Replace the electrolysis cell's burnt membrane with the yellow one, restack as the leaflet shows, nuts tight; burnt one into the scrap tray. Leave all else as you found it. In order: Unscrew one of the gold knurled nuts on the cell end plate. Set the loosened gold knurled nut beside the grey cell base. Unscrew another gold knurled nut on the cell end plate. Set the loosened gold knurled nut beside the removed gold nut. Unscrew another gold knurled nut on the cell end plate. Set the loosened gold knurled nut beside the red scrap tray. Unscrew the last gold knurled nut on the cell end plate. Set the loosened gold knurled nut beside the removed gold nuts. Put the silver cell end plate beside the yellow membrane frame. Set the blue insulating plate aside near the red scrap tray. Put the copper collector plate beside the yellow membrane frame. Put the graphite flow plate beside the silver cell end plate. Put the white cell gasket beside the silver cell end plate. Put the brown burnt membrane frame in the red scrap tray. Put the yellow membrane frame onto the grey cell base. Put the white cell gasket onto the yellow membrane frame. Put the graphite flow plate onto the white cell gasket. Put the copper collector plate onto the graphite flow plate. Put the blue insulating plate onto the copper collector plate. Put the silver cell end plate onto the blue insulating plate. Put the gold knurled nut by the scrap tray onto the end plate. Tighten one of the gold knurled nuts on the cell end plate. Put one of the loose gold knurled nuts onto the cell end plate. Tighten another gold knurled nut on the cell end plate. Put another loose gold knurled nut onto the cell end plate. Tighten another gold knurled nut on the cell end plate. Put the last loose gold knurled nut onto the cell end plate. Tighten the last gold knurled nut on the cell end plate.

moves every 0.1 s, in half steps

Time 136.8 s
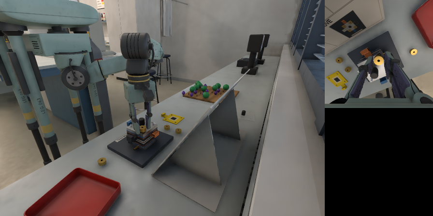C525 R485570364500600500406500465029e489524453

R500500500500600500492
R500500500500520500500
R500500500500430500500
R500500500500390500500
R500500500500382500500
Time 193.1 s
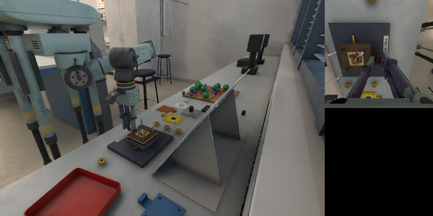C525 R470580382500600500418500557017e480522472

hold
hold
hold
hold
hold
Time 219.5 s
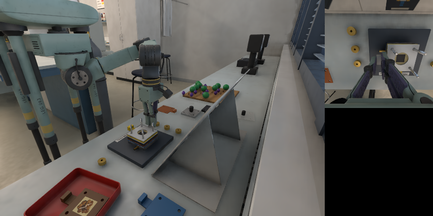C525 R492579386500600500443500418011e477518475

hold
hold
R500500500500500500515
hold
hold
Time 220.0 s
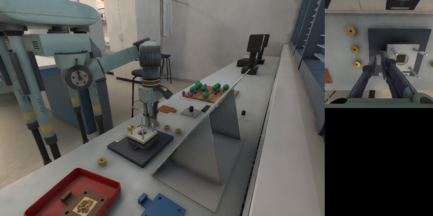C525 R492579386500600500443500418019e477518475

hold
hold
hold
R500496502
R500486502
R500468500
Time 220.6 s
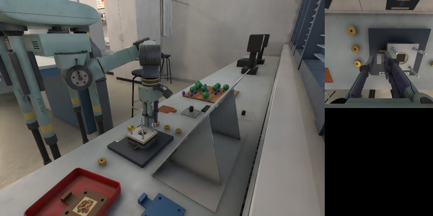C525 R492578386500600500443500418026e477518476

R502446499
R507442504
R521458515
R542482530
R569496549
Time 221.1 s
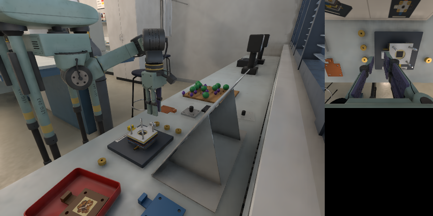C525 R497567390500600500443500418026e474514477

R586500563
R597500570
R597500570
R599500570
R599500570
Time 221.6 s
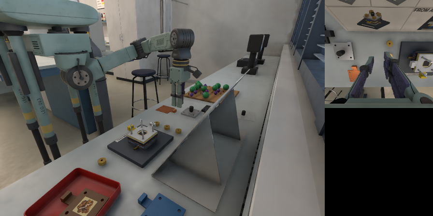C525 R522567408499600499443499418026e472519482

R599500570
R598502572
R599502570
R595510568
R588530562
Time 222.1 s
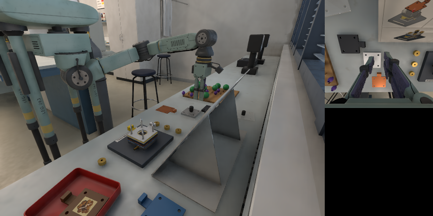C525 R549568428499600499443499418026e476522479

R573554550
R546574531
R522572513
R507550504
R502528499
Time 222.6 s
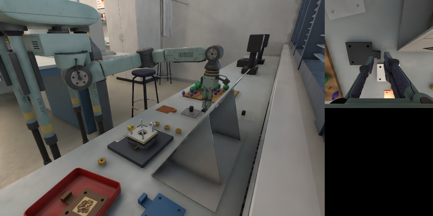C525 R560583436499600500443499418026e480530476

R500514498
R500506500
hold
hold
hold
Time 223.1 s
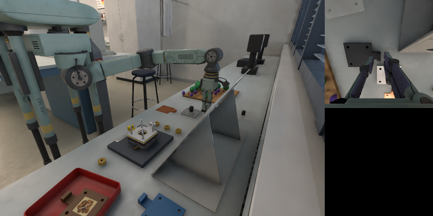C525 R560585436500600500443500418026e480531477

R500510500
R500520500
R500526500
R500524500
hold
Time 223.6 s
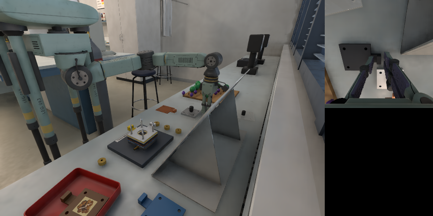C525 R560591436500600500443500418026e480533477

R500504500
R500500500500500500474
hold
hold
hold
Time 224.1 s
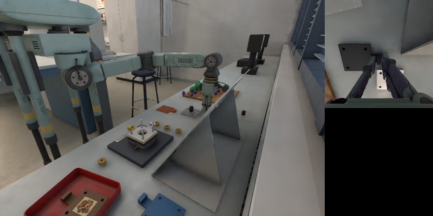C525 R560591436500600500443500418012e480534477

hold
hold
hold
hold
hold
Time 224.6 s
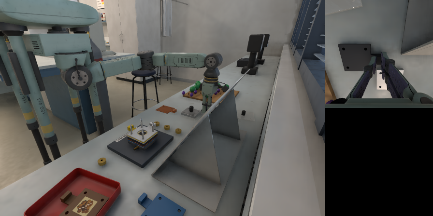C525 R560591436500600500443500418011e480534477

hold
R499488498
R493474494
R476444480
R456416461
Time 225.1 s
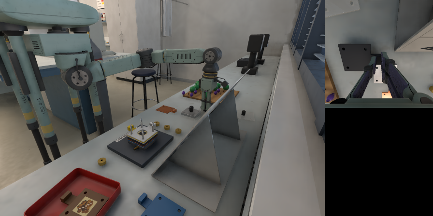C525 R556582433500600500443500418011e479530478

R432400441e484454508
R416406427
R411436424
R410464421
R408486421
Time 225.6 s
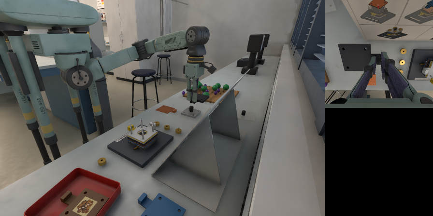C525 R533564412501600500443501418011e475519479

R406496418
R408500419
R407500416
R410500421
R408500421
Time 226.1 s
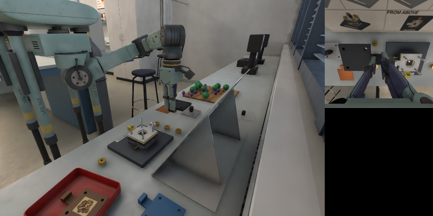C525 R508564390500600500443500418011e476515475

R408498419
R410500419
R406500418
R410500421e525486436
R416500427e535514430
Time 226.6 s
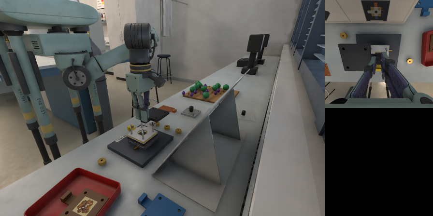C525 R484564369500600500443500418011e482509461

R427500436e532516434
R450500458e517504453
R476502480
R492506492
R499508498
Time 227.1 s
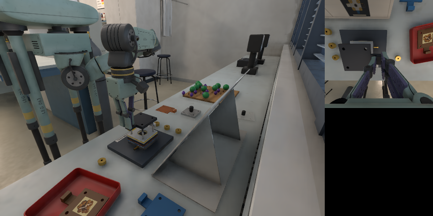C525 R474565361500600500443500418011e486511450

hold
hold
R502500500
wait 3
R500500500
R500504500
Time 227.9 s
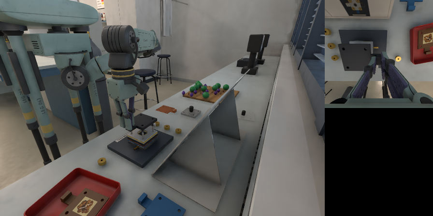C525 R475566361500600500443500418011e486512450

R500508500
R500510500
R500508500
R500508502
R500508502
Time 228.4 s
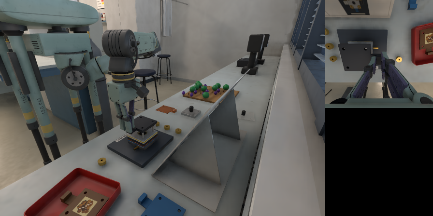C525 R474569361500600500443500418011e487513450

R500510500
hold
R500502500
hold
hold
R500502500
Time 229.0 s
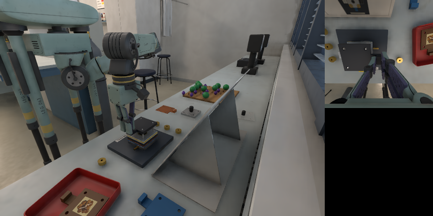C525 R474570361500600500443500418011e487513451

R500506500
R500510500
R500510500
R500498500
hold
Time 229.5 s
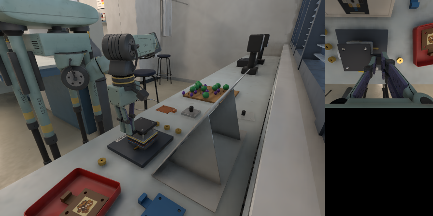C525 R474570361500600500443500418011e487513450

hold
hold
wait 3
R500496500
R500496500500500502500
R500496500
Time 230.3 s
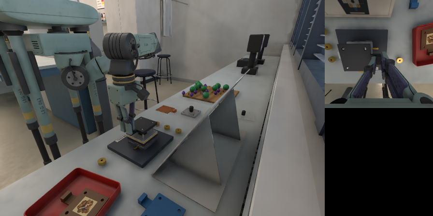C525 R474570361499600500443499418011e487513451

R500500500
R500504500502502500500
R500508500
R500510498500500500500
R500500500500500500500
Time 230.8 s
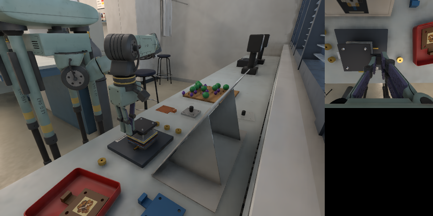C525 R474571361498600501443499418011e487514450

R500498500
hold
hold
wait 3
R500498500
R500496498500498500500
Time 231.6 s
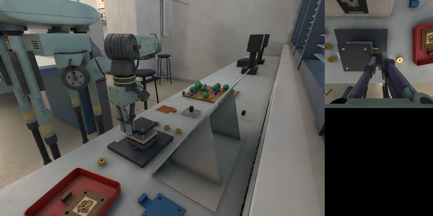C525 R474571361498600500443499418011e487514450

R500494498
hold
R500502500
R500508500
R500510500
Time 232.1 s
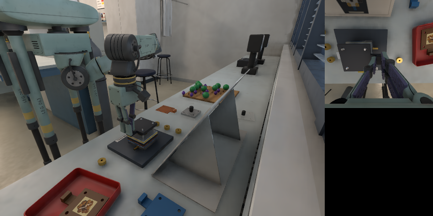C525 R474571361498600500443499418011e487514450

R498510500
R498510500
R500510500
R500510500
R500508500
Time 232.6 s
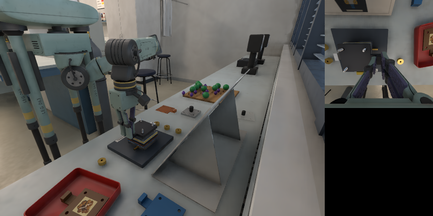C525 R474574361498600500443499418011e488515450

R500508500
R500510500
R500510500
R500510500
R500508500
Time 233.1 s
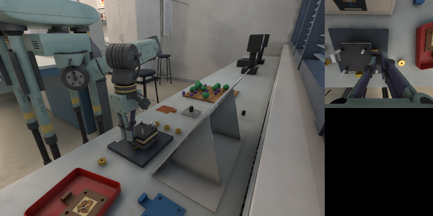C525 R474577360498600500443499418011e488516450

R500508500
hold
R500504500
hold
R500500500500500500500
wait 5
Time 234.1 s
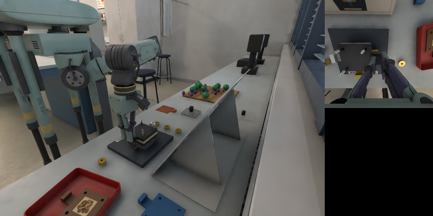C525 R474577360499600500443499418011e488516450

R500500500500500502514
hold
hold
hold
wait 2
R500498500
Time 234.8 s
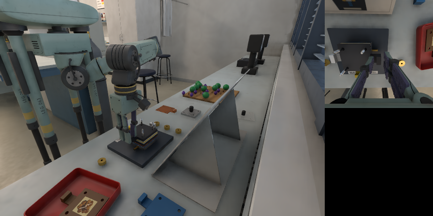C525 R474577360498600500443498418025e488517450

R500486500
R501470502
R503448507500502500500
R508438516500508500500
R523458542500524500500
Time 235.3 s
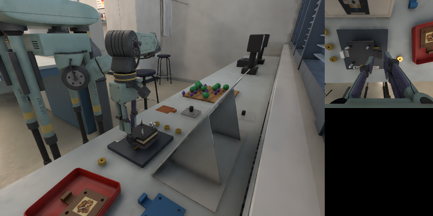C525 R475567362498600499441498419025e486513452

R539482571500540500500
R549496596500552500500
R555500607500558498500
R560502613502560499500e453522596
R560502613502560499500e438494590
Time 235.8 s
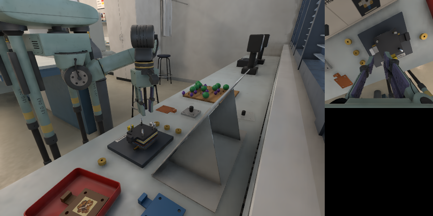C525 R488565387499600500411499455025e478521475

R560500613500562498500e433494585
R558500612500562498500e431492574
R558500610502560500500e436490561
R560500613502560499500e441496552
R558504610500560498500e447500543
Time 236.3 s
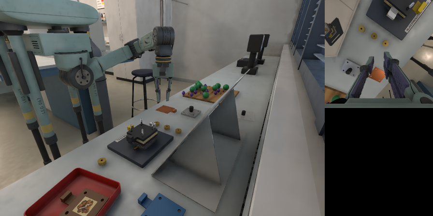C525 R504565418499600500401499510025e460520495

R558516610500560498500e450502538
R554540601500556498500e466530533
R549566588500550498500e479552528
R533584559500534500500
R518582529500518498500
